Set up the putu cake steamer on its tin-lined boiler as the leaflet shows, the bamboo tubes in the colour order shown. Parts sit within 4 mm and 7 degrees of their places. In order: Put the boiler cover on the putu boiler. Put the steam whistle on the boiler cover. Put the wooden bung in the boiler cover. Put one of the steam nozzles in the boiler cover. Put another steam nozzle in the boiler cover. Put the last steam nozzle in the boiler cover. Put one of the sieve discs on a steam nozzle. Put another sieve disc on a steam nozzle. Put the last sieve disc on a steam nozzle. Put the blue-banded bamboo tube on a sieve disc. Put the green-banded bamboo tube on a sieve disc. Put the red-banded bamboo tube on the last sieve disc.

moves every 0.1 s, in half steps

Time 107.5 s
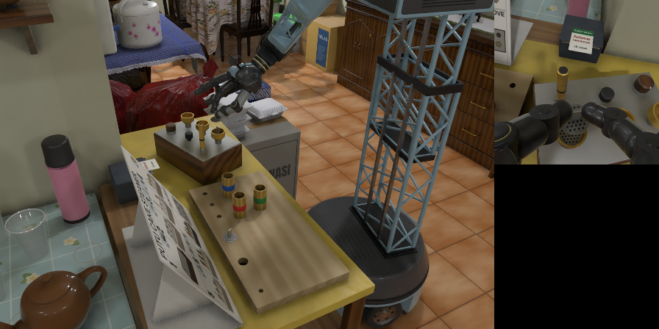C533 R475644551431564465449491585008t500483676i530599675m500515677r470599675e549528488

R439510570501508502500e435528544
R452522554e448532537
R466532540500504500500e464538529
R481534522
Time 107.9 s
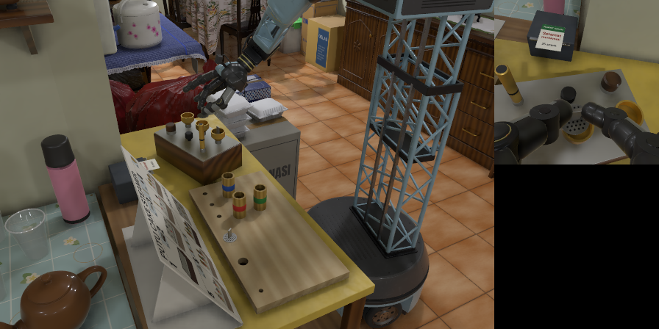C533 R464648563430564468452491587008t500483676i530599675m500515677r470599675e537535495

R492530510
R499518503
hold
hold
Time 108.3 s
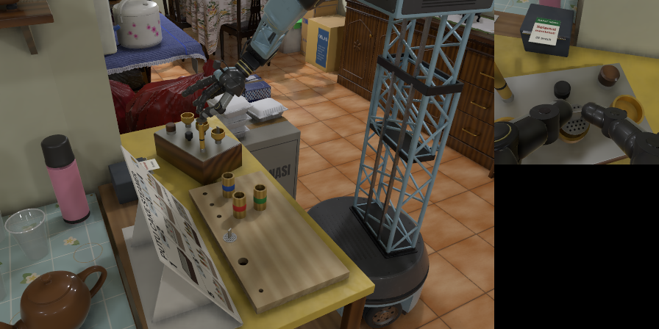C533 R463652564430564468452491587008t500483676i530599675m500515677r470599675e536538497

R501500502500496500500
R502502499500492500500
R502504499
R501506502
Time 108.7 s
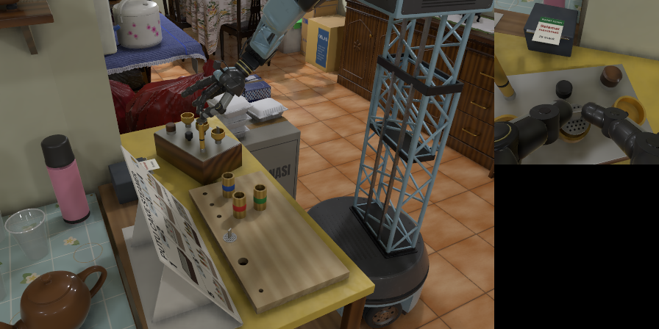C533 R463653564431564466449491586008t500483676i530599675m500515677r470599675e535539498

R501508502e505512497
R500508500e504514499
R500510500
R500512500
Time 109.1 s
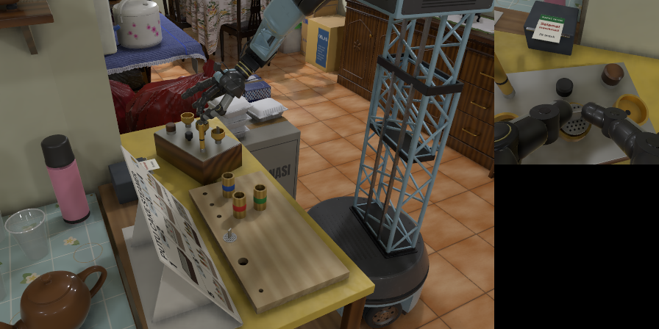C533 R463654564431564466449491586008t500483676i530599675m500515677r470599675e536541498

R500514500
R500514500
hold
hold
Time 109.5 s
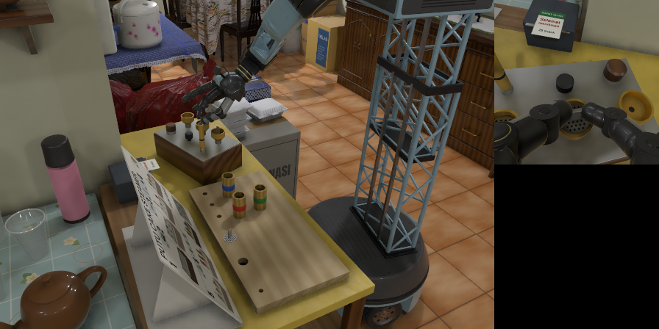C533 R463657564431564466449491586008t500483676i530599675m500515677r470599675e535543498

hold
Rt500506498m500491497r500499500
R500500500t500502499m500497499
Rt500499500m500501500r500501500
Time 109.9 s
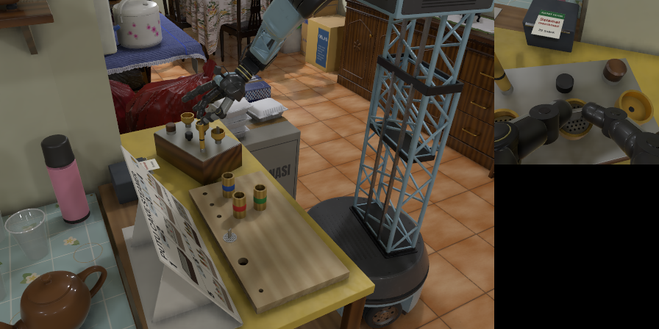C533 R463657564431564466449491586010t500483676i530599675m500516678r470598675e535543498

hold
Rt500499500
Rt500499500m500501500
Rt500497500m500503500
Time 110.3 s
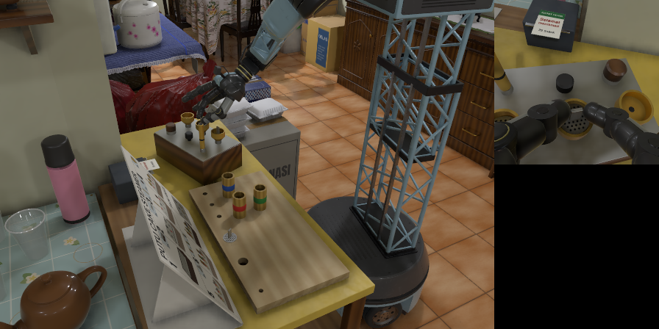C533 R463657564431564466449491586013t500481676i530599675m500517678r470600675e535543498

Rt500494500i500508495m500505500r500508495
Rt500495500i500514491r500516489
Ri500515490r500516489
Ri500515489r500513490
